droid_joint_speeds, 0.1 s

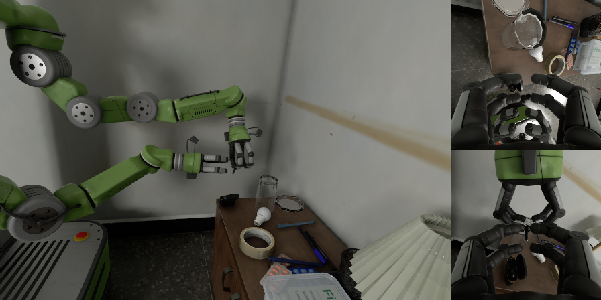R joints -42 -2 33 73 -55 -57 145, 643 66 148, 99 -6 -8, -2 -90 44, 12, tips 18 -14 131, 18 14 131, -18 14 131, -18 -14 131. L joints -3 43 43 20 66 -119 139, 694 54 141, 10 -44 -89, -2 -90 44, 13, tips 18 15 131, 18 -14 131, -18 -16 131, -18 15 131. Torso joints 234. Camera 459 -609 445, 23 92 -32, 97 -22 8

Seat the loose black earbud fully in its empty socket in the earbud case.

[-0.38, -0.49, 0.14, 0.51, 0.07, -0.48, 0.11, 0.91, 0.000, 0.000, 0.000, 0.000, 0.000, 0.000, 0.000, 0.000, 0.000, 0.000, 0.000, 0.000, 0.01, 0.02, -0.06, 0.02, 0.06, -0.03, -0.26, 0.90, 0.000, 0.000, 0.000, 0.000, 0.000, 0.000, 0.000, 0.000, 0.000, 0.000, -0.009, -0.010, 0.000]
